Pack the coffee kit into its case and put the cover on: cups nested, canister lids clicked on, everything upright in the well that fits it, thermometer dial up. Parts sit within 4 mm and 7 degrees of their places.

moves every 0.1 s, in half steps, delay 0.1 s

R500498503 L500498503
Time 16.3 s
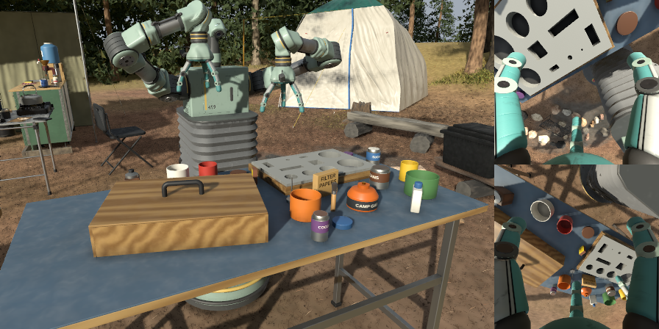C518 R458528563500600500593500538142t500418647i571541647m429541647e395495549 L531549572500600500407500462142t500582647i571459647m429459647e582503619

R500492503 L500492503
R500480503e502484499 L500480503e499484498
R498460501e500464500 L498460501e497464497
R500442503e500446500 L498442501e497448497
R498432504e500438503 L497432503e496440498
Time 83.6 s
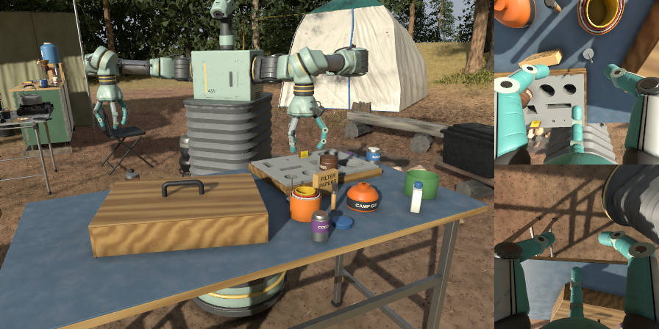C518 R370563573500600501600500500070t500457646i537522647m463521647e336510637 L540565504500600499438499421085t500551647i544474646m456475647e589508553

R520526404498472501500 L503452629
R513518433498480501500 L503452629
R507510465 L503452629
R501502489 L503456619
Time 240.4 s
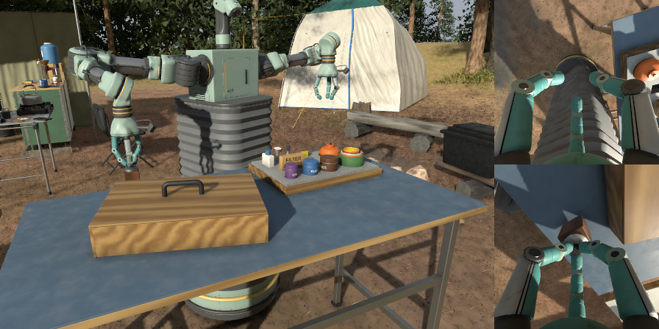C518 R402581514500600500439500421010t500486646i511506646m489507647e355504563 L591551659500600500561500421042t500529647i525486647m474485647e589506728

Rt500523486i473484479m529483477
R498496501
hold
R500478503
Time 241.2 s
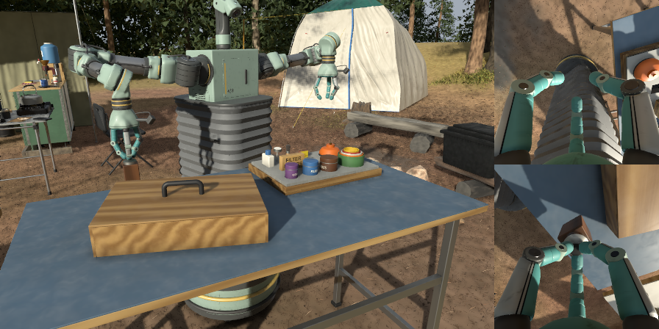C518 R402571514501600500439500421010t500486646i511506646m490507647e355501565 L591551659500600500561500421042t500529647i525486647m474485647e589506728

R560398514502500499500m528482478
R596432520503498500500
R620464523504498499500
R632488524504498499500e552534389
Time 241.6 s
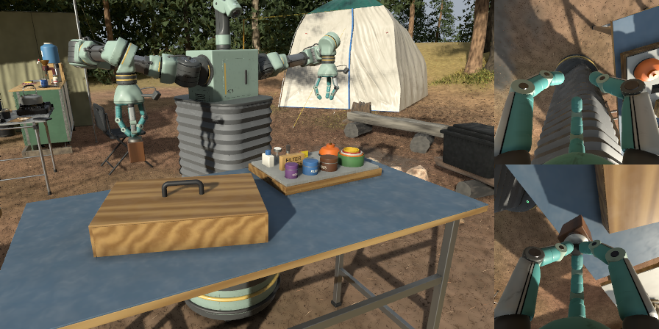C518 R413555516501600500439501421010t500486646i511506646m490507647e359499557 L591551659500600500561500421042t500529647i525486647m474485647e589507727

R635498528504498499500e564548379
R635500531504498499500e579562371
R634500535504498499500
R633500538503498497500
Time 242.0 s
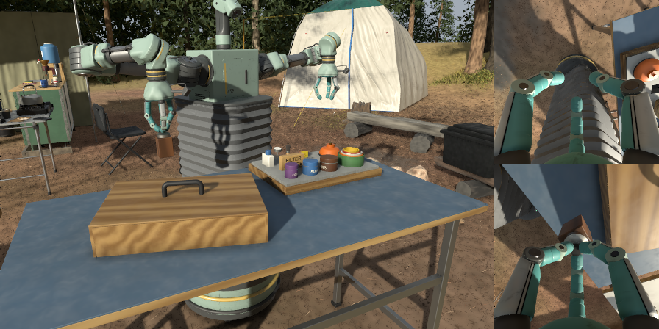C518 R436555521500600503440503420010t500486646i511506646m490507647e371508536 L591551659500600500561500421042t500529647i525486647m474485647e589507728

R633498541503498497500
R633498544503498497500m527481478
R633496547504498499500
R631496548504498499500
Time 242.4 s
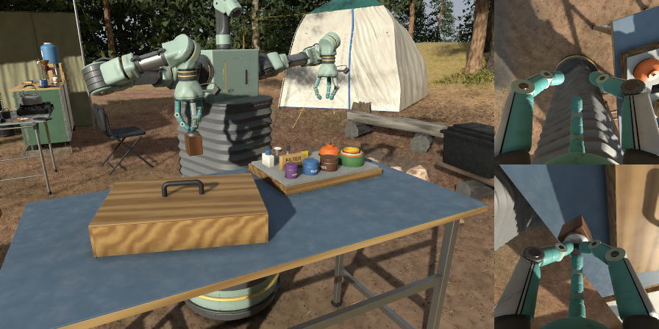C518 R459556527501600505441505419010t500486646i511506646m489507647e395521516 L591551659500600500561500421042t500529647i525486647m474485647e588507728

R630496549504498499500
R629498552503498497500e664520451
R629498552503498497500e660508465
R629496552503498497500
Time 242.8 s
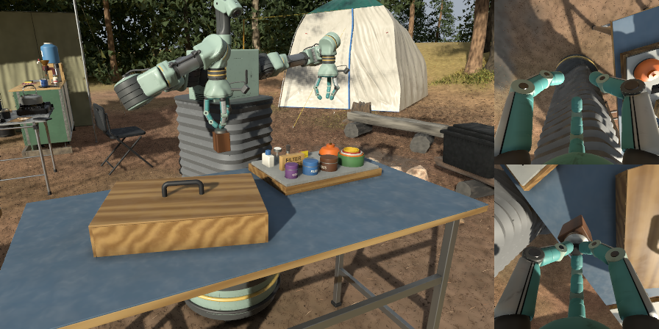C518 R481556535502600507442507419010t500486646i511506646m489507647e424525507 L591551659500600500561500421042t500529647i525486647m474485647e588507728

R628496551504498499500
R627496552504498499500e649492501
R627496552504496499500
R628496551505496496500
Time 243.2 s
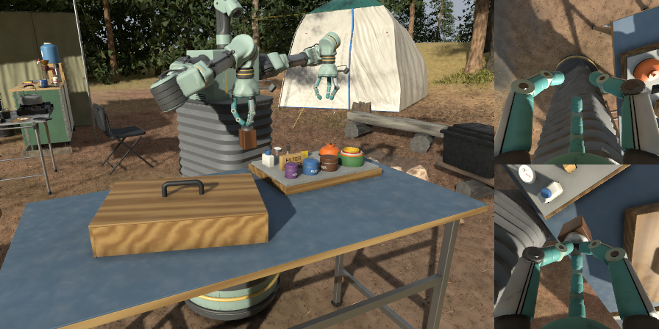C518 R503556544502600510443509418010t500486646i511506646m489507647e450525506 L591551659500600500561500421042t500529647i525486647m474485647e588506728

R628496551
R628496548505498496500
R629494545
R629494545503498497500e618494548
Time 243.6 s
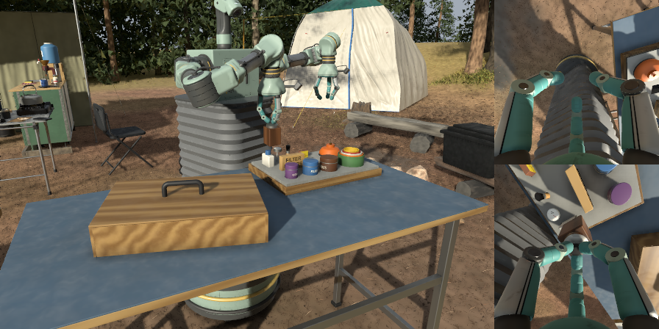C518 R526556553502599512445511418010t500486646i511506646m489507647e472523512 L591551659500600500561500421042t500529647i525486647m474485647e588506728

R629492542503498497500e618492557 L497496500
R629496542505498496500
R627500541505498496500
R614524537
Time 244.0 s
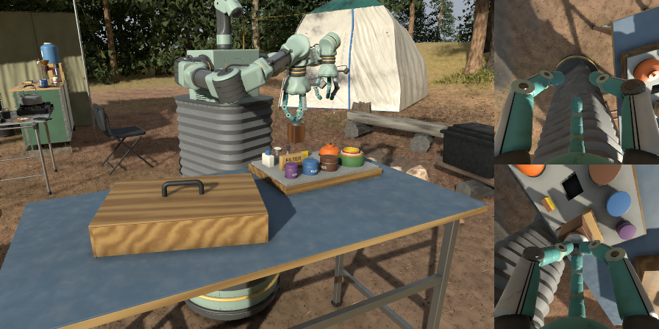C518 R546555559502599514445513417010t500486646i511506646m489507647e487522519 L591551659500600500561500421042t500529647i525486647m474485647e588507728

R587560528
R554586517
R525594508e511574522
R506572500e499562511
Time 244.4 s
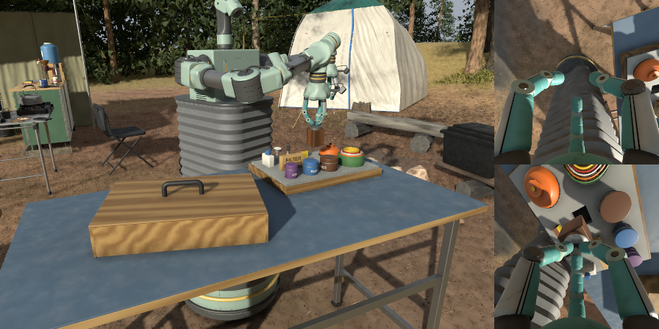C518 R563565565503599515446514417010t500486646i511506646m489507647e499528529 L591551659500600500561500421042t500529647i525486647m474485647e588507728

Re498538507
R496512501
hold
hold
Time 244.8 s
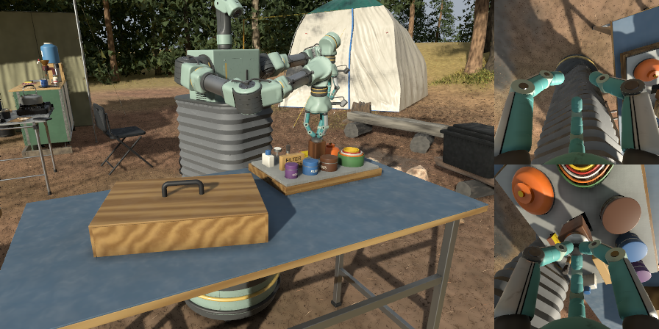C518 R564573565504599515446515417010t500486646i511506646m489507647e499533529 L591551659500600500561500421042t500529647i525486647m474485647e588506728

hold
Rm526480478
hold
R493496498
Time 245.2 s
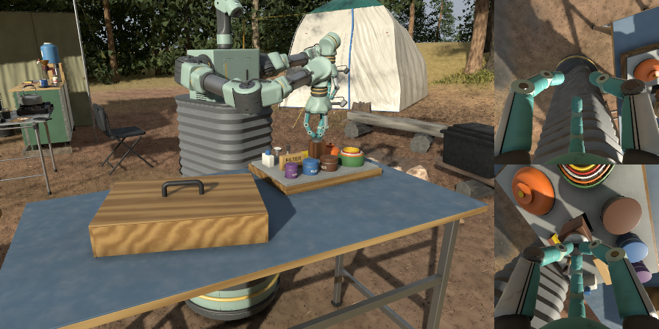C518 R564573565504599515446515417010t500486646i511506646m489506647e499533529 L591551659499600500561500421042t500529647i525486647m474485647e588506728

hold
hold
hold
hold
R499510498503498500500
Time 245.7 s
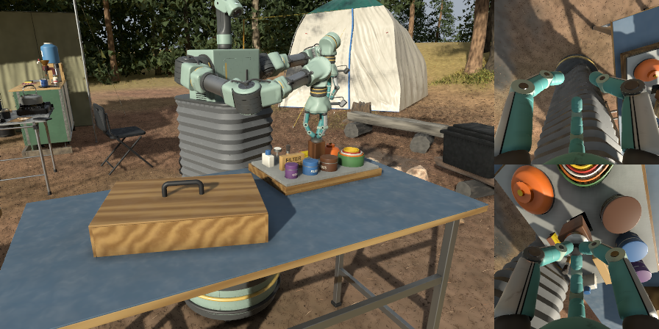C518 R563573565504599515446515417010t500486646i510506646m489506647e499533529 L591551659500600500561500421042t500529647i525486647m474485647e588506728

R500522497
R499530498503498500500
R499524498
R496512495502498499500
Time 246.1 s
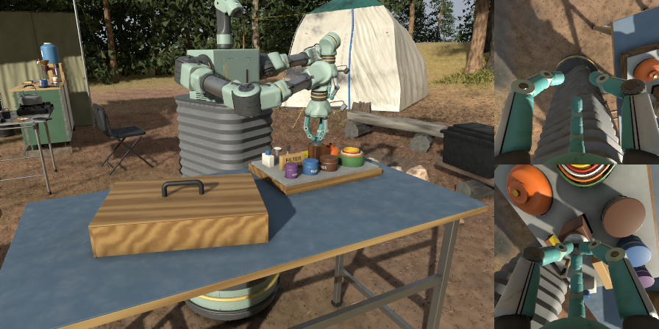C518 R564577565503599517447516417010t500486646i510506646m489506647e498535529 L591551659500600500561500421042t500529647i525486647m474485647e588506728

R493504492
R492498491
R493498492500500500500
R497502500494500502500
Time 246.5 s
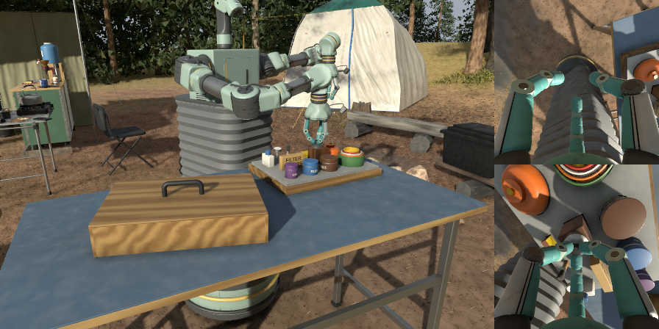C518 R563579563503598517447516416010t500486646i510506646m489506647e497537529 L591551659500600500561500421042t500529647i525486647m474485647e588506728

R499506508487500503500
R503512519481500506500
R504518523480500507500
R504522520484500506500e531486524
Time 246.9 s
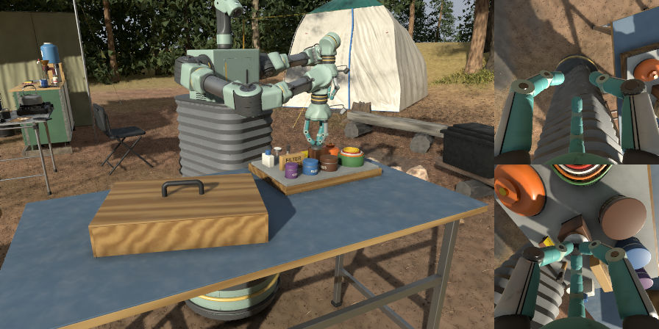C518 R564580565501599510447509416010t500486646i510506646m489506647e499536530 L591551659500600500561500421042t500529647i525486647m474485647e588506728

R503522513488500505500e520490517
R500520506e511496509
R497516503
R496510501
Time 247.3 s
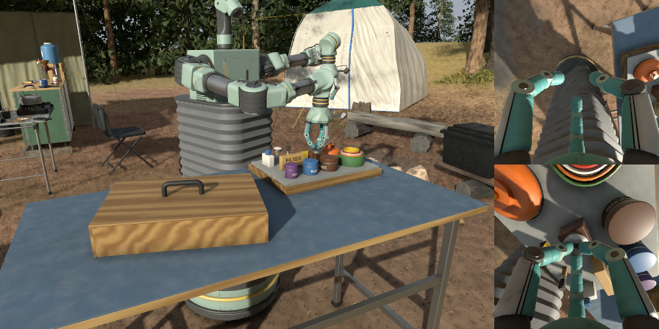C518 R565585567498600503447502415010t500486646i510506646m489506647e503534533 L591551659500600500561500421042t500529647i525486647m474485647e588506728

hold
hold
hold
hold
Rt500512494i486491491m515490491
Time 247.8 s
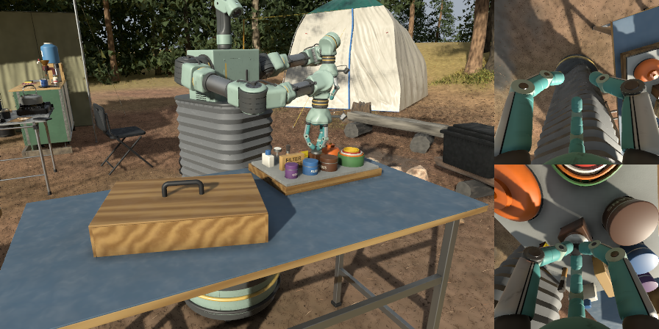C518 R564585567498600503447502415011t500485647i511506646m488506647e503534533 L591551659500600500561500421042t500529647i525486647m474485647e588506728

R497498500t500501500i499500500m501500500
R497496500t500499500i501501500m499501500
R497492500t500498500i502501500m498501500
R497478500t500497499i503502499m497501499
R497464500t500493499i507504499m493504499
R497464500i507504500
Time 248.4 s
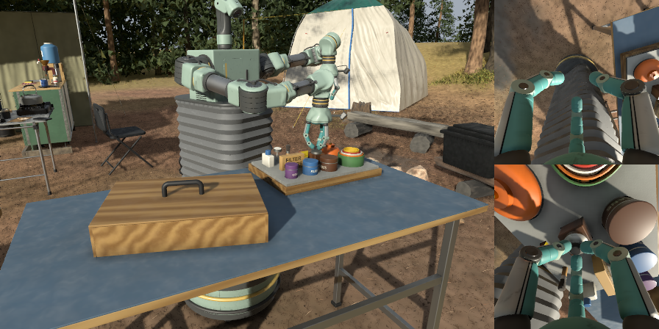C518 R565583567498600503447502415019t500481646i514508646m485508647e503532533 L591551659499600500561500421042t500529647i525486647m474485647e588506728

Rt500497500
Rm498501500
hold
hold
R496468498t500494500i505503500m496503500
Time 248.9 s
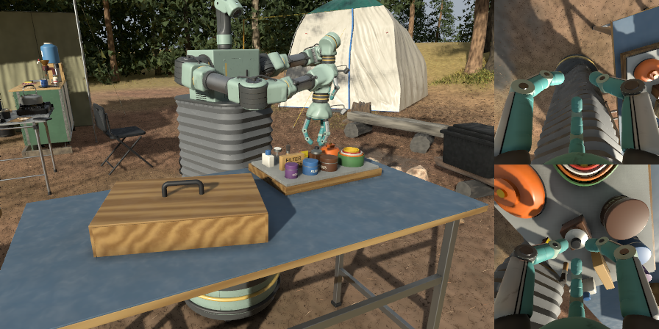C518 R564581567498600503447502415029t500478646i519511646m480511647e503531533 L591551659500600500561500421042t500529647i525486647m474485647e588506728

R488440492
R465420472499496498500
R440428449500490500500e453454451
R416452424500486500500e425472435
